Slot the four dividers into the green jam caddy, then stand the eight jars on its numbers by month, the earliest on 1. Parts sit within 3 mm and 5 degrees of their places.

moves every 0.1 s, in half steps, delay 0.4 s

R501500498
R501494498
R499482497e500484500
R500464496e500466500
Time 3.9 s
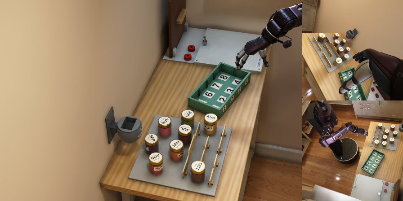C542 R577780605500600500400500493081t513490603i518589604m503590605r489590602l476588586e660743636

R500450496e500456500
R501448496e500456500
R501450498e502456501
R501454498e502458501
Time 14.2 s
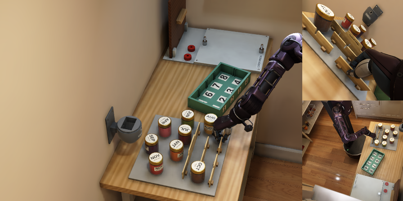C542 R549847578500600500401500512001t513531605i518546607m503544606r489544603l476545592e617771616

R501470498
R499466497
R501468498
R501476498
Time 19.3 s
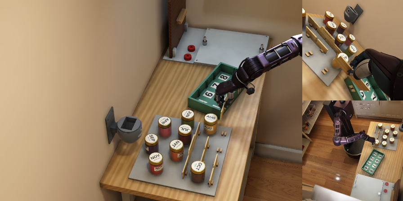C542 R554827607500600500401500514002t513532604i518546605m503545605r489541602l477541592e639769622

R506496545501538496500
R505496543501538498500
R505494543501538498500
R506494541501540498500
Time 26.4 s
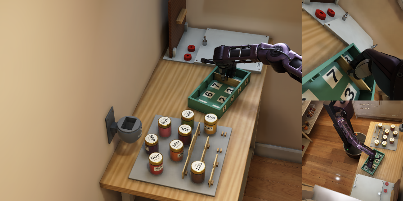C542 R563848673502600495540504592002t513531605i518546605m503545605r489541602l477541592e604780614

R485470402501466503500r500508500l500508500e547456516
R481484394499462502500r500505500l500504500
R483490395500460500500
R483494399500460500500
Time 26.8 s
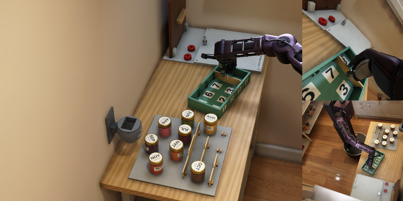C542 R562838669502600495535504594012t513527605i518552605m503551605r489547602l477547592e610771617

R484496404500462500500
R484496408497462501500
R485494411499462502500e504486500
R485494411499460502500
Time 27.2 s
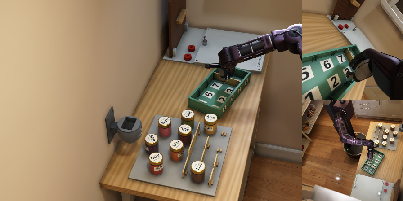C542 R559833649502600497509503600016t513525604i518554605m503554605r489554602l477556592e619763620

R485494411500460500500
R485494412500462500500
R486494415500462500500
R486496415499462502500e481490493
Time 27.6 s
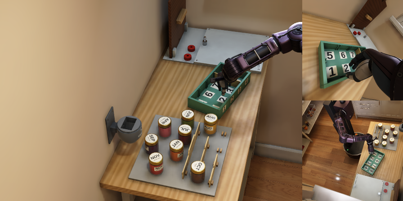C542 R555832631502600497482503598016t513525604i518554605m503554605r489554602l477557592e621762620

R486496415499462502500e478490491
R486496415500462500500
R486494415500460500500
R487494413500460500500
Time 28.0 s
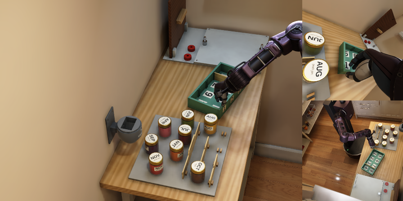C542 R552831613502600499456502590016t513525604i518554605m503554605r489554602l477557592e619760619

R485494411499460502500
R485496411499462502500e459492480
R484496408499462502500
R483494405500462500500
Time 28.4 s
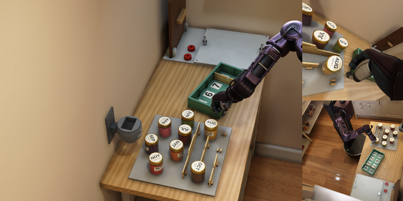C542 R549831596502600499433502574016t513525604i518554605m503554605r489554602l477557592e613759617

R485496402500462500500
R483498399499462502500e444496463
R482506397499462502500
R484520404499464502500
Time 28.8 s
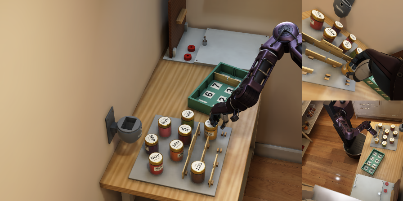C542 R546830578501600500415501553016t513525604i518554605m503554605r489554602l477557592e605758613

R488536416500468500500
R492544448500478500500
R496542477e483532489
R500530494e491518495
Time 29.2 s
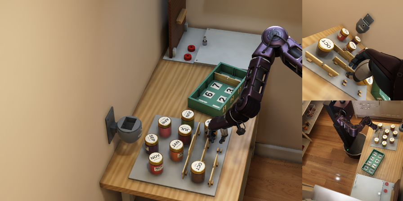C542 R542830558501600500404500529016t513525604i518554605m503554605r489554602l477557592e593757606

R501514498
R501504498
hold
R501500498500498500500
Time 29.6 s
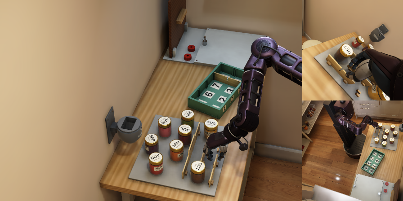C542 R540838547501600501401501513016t513525604i518554605m503554605r489554602l477557592e586764601

hold
hold
hold
hold
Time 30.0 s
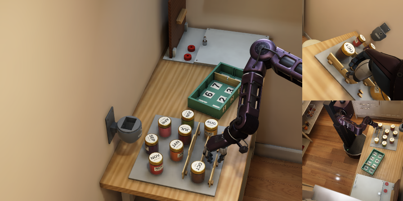C542 R540840547500600500401500513016t513525604i518554605m503554605r489554602l477557592e585765600

hold
hold
R499500497
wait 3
R501516498500502500500
R501530498t500505500i500495500m500496501r500495500l500494500
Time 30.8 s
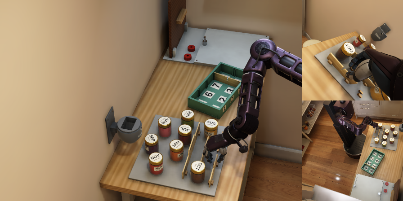C542 R540840547500600500401500512016t513525604i518554605m503554605r489554602l477557592e585765601

R498534499499502502500
R499528497t500505500i500495500m500495500r500495500l500494499
R501518498t500505500i500494500m500494500r500495500l500494499
R501510498t500504500i500495500m500494500r500495500l500494500
Rt500504500i499494500m500495500r500495500
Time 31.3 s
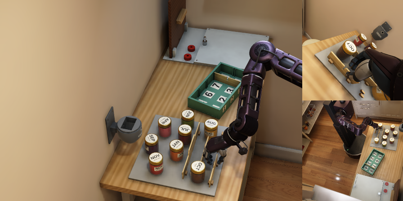C542 R540843547500600500401500513015t513526605i518554605m503553605r489554602l477555592e585768600

Rt500502499i499498499m500499499r500494500l500495500
Rt500504498i499497498
Ri500498498
R501494496
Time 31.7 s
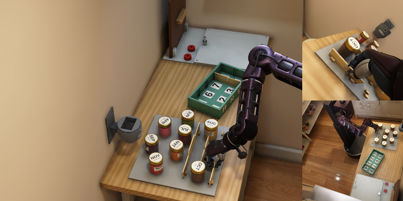C542 R540847547500600500401500514002t513532605i518547606m503546606r489547602l477547592e585772600

R501486496t500503499
R501476496
R499468497e502472501
R499466497e501470498
